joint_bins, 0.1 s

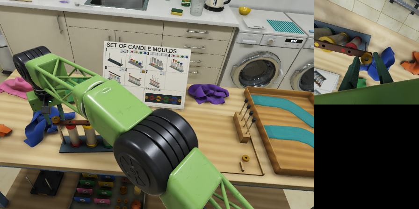R joints -18 61 38 0 81 -164, 1094 341 152, 0 0 -100, -4 100 0, 37. Torso joints 570. Base. Camera 465 339 760, 60 -42 -68, -52 -85 8

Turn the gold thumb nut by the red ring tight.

128 128 128 128 128 128 56 128 128 128 128
